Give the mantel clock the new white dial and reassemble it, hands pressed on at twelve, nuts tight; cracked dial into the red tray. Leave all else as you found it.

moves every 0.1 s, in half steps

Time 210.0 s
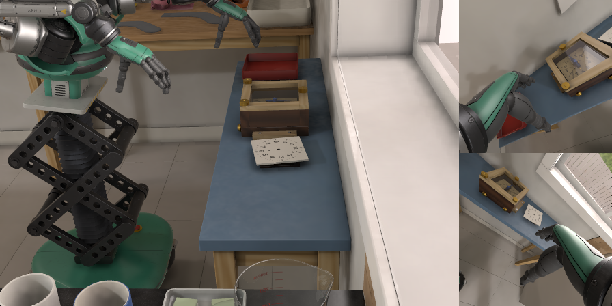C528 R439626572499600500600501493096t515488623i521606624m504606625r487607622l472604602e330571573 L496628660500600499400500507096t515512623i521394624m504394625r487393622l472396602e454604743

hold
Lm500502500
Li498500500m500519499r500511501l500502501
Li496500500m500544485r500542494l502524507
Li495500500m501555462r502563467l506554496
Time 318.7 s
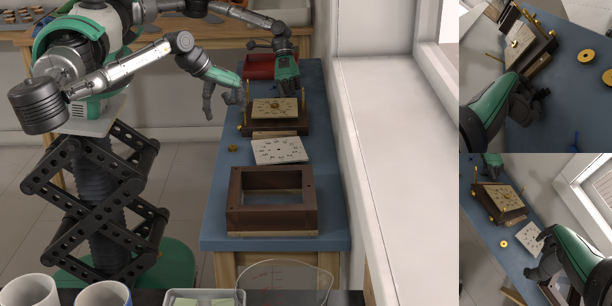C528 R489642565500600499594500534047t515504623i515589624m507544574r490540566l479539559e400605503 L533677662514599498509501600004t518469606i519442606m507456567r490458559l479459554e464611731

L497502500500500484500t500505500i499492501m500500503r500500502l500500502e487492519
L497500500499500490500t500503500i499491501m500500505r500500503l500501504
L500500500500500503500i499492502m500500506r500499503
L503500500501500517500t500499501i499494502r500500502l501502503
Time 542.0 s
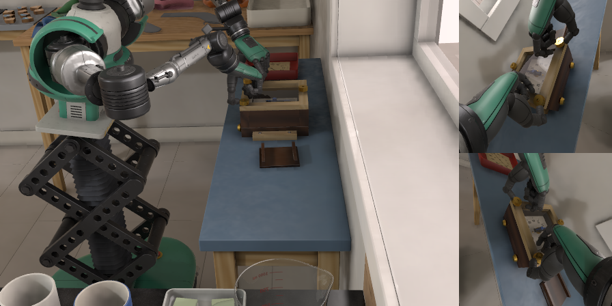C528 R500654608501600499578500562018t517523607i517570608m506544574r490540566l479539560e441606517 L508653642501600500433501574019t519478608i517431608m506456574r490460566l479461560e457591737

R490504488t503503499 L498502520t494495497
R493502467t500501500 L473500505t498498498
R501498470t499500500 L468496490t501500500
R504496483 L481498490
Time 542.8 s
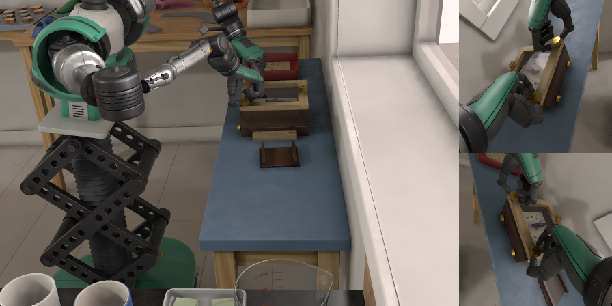C528 R501655602500600499578501562017t517525606i517569608m506544574r490540566l479539560e437605514 L504654643500600500433500574016t517475607i517431607m506456574r490460566l479461560e456592739

R516500484 L483498480
R529500494 L496498467
R535500510 L513500466
R506500516 L516500497e505492491
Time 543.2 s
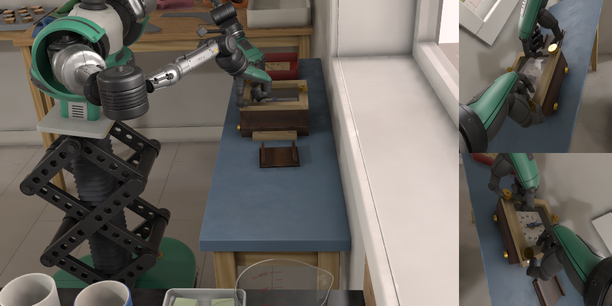C528 R506655601500600499578501562017t516524606i517570608m506544574r490540566l479539560e439605516 L503653636500600500434500575017t518476607i517431607m506456574r490460566l479461560e459590735

R470500517 L516500531
R466498534 L531498537
R477498548 L543498529t494499499
R469500516t505501499 L518500543t493497498
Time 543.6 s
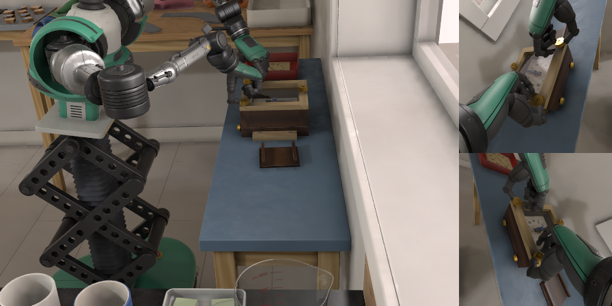C528 R500654607501600499578500562018t517524607i517570608m506544574r490540566l479539560e441605517 L508653643501600500433501574019t518478608i517431607m506456574r490460566l479461560e457591737

R456504472 L480502554t494495496
R478502458t500501500 L463502518t499498499
R514496473t499500500 L468496474t501500500
R527498464e491492495 L467498467
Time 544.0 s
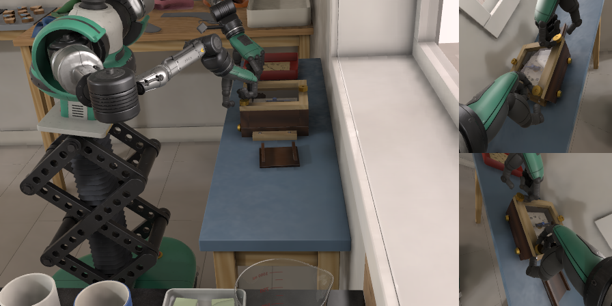C528 R498654602500600499578500563018t518525606i517572609m506544574r490540566l479539560e435606513 L503653646501600500433501574018t516475606i516426609m506456574r490460566l479461560e453593742

R523500452i499496499 L458502472e503488495
R534498485i500495499 L488502461i501507498
R547496531i500496499 L524500448i501509498
R523500543i500499500 L537502482i500503499
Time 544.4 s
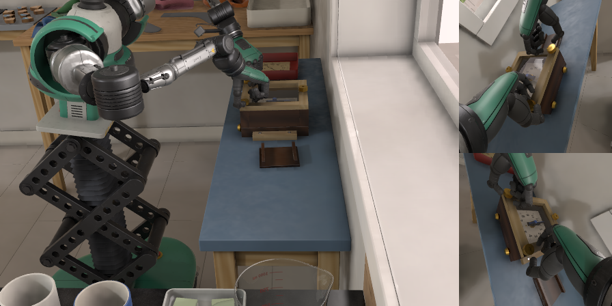C528 R505654601500600499578501562017t517524606i517568607m506544574r490540566l479539560e438604514 L503653637501600500433500575016t517476606i517432607m506456574r490460566l479461560e458590736

R485502528i500501500 L529502525i500500501
R471500534 L532498536i500499501
R477500548 L543498529
R467500517t504502500 L518500543t492497499i500499500
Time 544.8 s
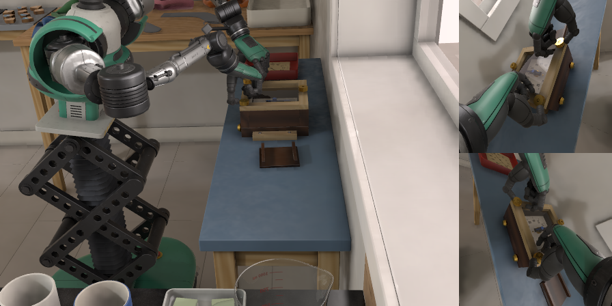C528 R499654607501600499578500562018t517524607i517569608m506544574r490540566l479539560e441605517 L508653643501600500433501574019t519478608i517431608m506456574r490460566l479461560e457591737

R456502472t503502499 L480502554t493495498
R478500458t500501500 L463502518t498498499e469502526
R514496470t499500500 L468496474t501500500e506486492
R527498464 L467498467
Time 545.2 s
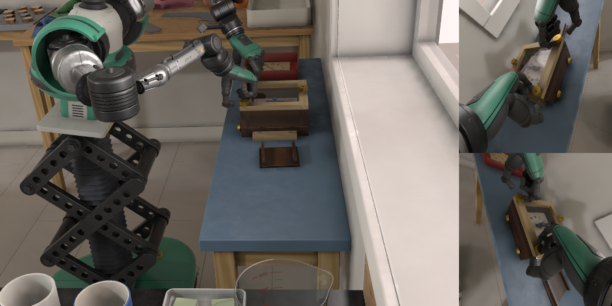C528 R498654602500600499578500563018t517525607i517573609m506544574r490540566l479539560e435605513 L503653646501600500433501574019t516475606i516426609m506456574r490460566l479461560e453592742

R524500454i499496499 L460502474
R535500486 L488502461i501507498
R548498530i500496499 L524500448i501509498
R522498542 L537500482i500504499
